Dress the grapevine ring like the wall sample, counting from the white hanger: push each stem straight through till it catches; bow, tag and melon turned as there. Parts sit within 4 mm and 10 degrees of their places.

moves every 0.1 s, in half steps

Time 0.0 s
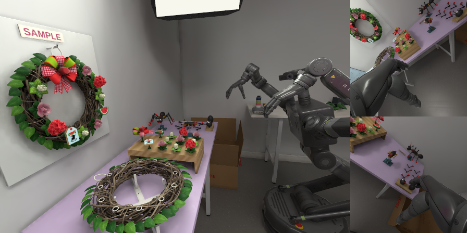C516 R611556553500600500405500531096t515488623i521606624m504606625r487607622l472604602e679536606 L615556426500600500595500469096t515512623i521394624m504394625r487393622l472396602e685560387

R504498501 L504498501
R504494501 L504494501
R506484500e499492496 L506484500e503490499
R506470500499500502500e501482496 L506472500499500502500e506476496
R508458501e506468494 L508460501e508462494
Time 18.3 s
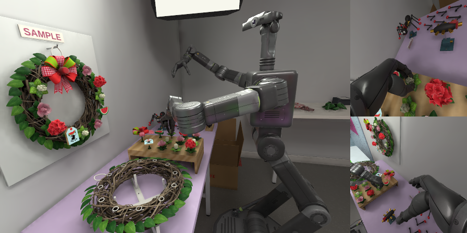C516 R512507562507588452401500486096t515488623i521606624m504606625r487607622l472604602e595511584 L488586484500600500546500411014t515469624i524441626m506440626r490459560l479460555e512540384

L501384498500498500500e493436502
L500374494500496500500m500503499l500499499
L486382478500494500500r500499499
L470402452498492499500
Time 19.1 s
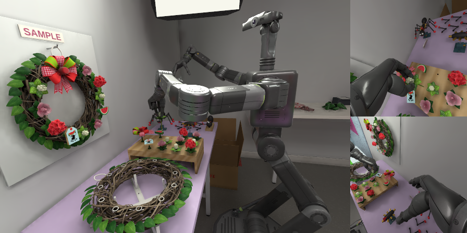C516 R512507562507588452401500486096t515488623i521606624m504606625r487607622l472604602e595511584 L475556463500600500555500417013t515469624i524441626m506441625r490458559l478459553e514525373

L428496395500486500500e522500446
L430496396500486500500e524502449
L430498396499486502500e520506458
L430496396499486502500e519500464
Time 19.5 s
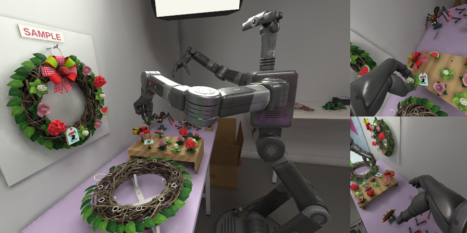C516 R512507562507588452401500486096t515488623i521606624m504606625r487607622l472604602e595511584 L461556443500600500563500422012t515468624i524441626m506441625r490458559l478459553e519525363

L430494396500486500500
L431496398500486500500
L431496398500486500500r499500499
L429496398497488501500t501493499i499505499
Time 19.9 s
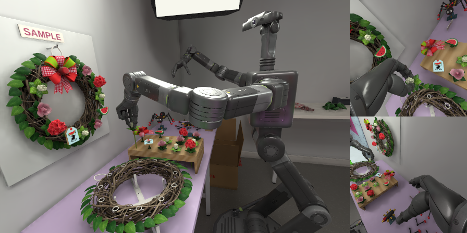C516 R512507561507588452401500486096t515488623i521606624m504606625r487607622l472604602e595511584 L447555423501600500570500429012t515468624i524442626m506441625r490458559l478459553e522526358

L430496396497488501500
L431496398499488502500t501493498i499505498r500500499
L431502398500488500500l501500499e490490516
L434512402500490500500
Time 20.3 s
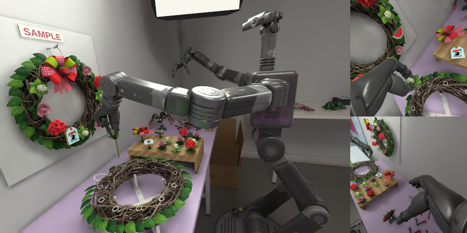C516 R512507561507588452401500486096t515488623i521606624m504606625r487607622l472604602e595511584 L435556405501600500575499434012t515468624i523442626m506441625r490458558l478459553e521525359

L445522420499492502500
L465532448
L485528476
hold
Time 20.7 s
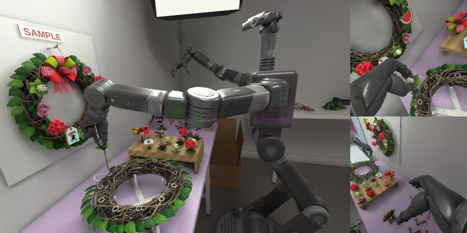C516 R512507561507588452401500486096t515488623i521606624m504606625r487607622l472604602e595511584 L427561393501600500577500436011t515468624i523442625m506441625r490458558l479459552e518526363

hold
hold
hold
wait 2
L501498503
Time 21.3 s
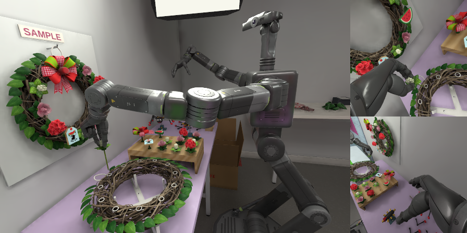C516 R512507561507588452401500486096t515488623i521606624m504606625r487607622l472604602e595511584 L427562393500600500577500436011t515468624i523442625m506441625r490458558l479459552e519526363

hold
hold
hold
L501500504
L500506506
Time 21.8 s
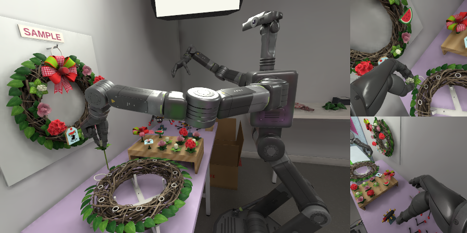C516 R512507561507588452401500486096t515488623i521606624m504606625r487607622l472604602e595511584 L426562394500600500577500436011t515467624i523442625m506441625r490458558l479459552e518526363

L500512506
L501518503
L502522501
L503532499
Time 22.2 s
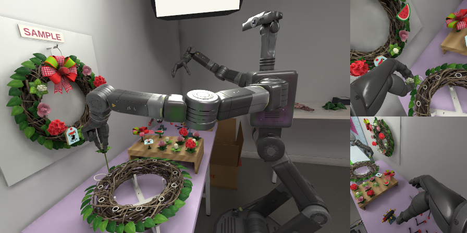C516 R512507561507588452401500486096t515488623i521606624m504606625r487607622l472604602e595511584 L426566394500600500577500436011t515467624i523442625m506441625r490458558l479459552e518528364

L503544499
L504554499
L505562497
L505564497
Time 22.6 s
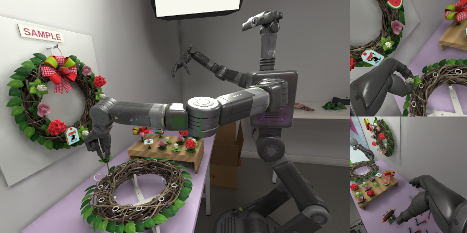C516 R512507561507588452401500486096t515488623i521606624m504606625r487607622l472604602e595511584 L426577394500600500577500436011t515467624i523442625m506441625r490458558l479459552e519533363

L503562497
L504552499
L503540499
L502530501
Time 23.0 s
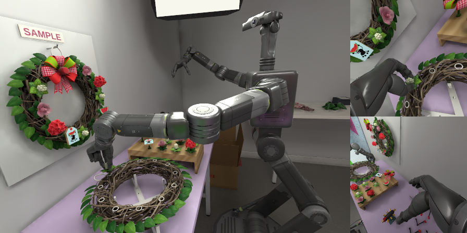C516 R512507561507588452401500486096t515488623i521606624m504606625r487607622l472604602e595511584 L427587394500600500577500436011t515467624i523442625m506441625r490458558l479459552e520538363

L503522499
L504516501e497502503
L502510501
L502508501
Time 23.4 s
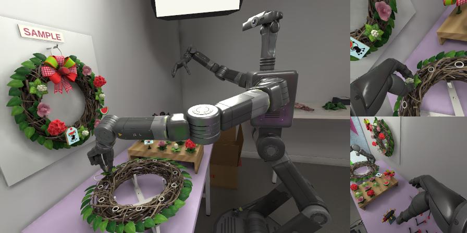C516 R513507561507588452401500486096t515488623i521606624m504606625r487607622l472604602e595511584 L426590394500600500577500436010t515467624i523443625m506442625r490458558l479459552e520539363

L502510501
L502512501
hold
Lt500494499i500502499m500502499r500499499
L504504499
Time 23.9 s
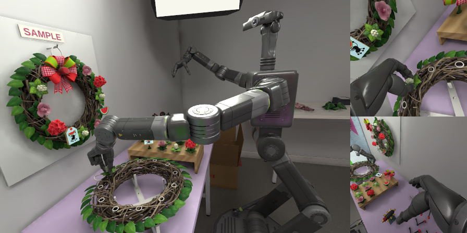C516 R513507562507588452401500486096t515488623i521606624m504606625r487607622l472604602e595511584 L426590394500600500577500436010t515468624i523443625m506442625r490458558l479459552e519539363

L504498499
L503496499
hold
hold
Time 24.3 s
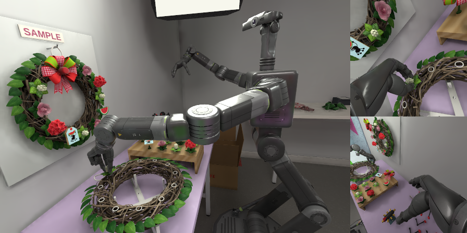C516 R512507561507588452401500486096t515488623i521606624m504606625r487607622l472604602e595511584 L426590394500600500577500436010t515467624i524443625m506442625r490457557l479459552e519539363

Lt501495499
Lt501496499i500502500m500501499r500501501l500500501
L502496501t500498500i500501500m500501500
Lt499500500i500500499m500501500r500500499l500500499
L502494501t500501500i500499500m500499500r500499499l500500499
Lt500501500i500498500m500498500
